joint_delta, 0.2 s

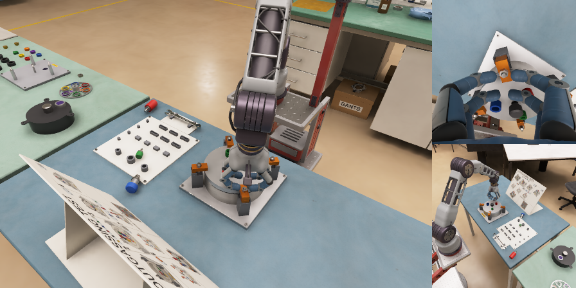R joints -24 37 90 -1 61 83, 806 232 91, -12 -7 -99, 52 -85 0, 21, tips 18 -18 130, 18 18 130, -18 14 130, -18 -14 130. Torso joints 421. Base. Camera 1277 475 665, -62 -45 -64, -60 80 2

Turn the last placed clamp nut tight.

R494497506458485244498t500501500i500499500m500503500r500497500 B500500500
